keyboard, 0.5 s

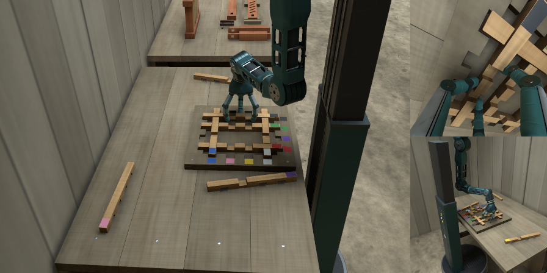R 104 865 1304, -1 99 -14, -8 -14 -99, 62, tips 0 -8 150, 47 27 155, -48 27 156. Base. Camera 890, -2 60 80, 100 4 0

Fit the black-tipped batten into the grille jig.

> f3 z15 thumb 0 -11 3 index 14 8 -1 middle -15 8 -1
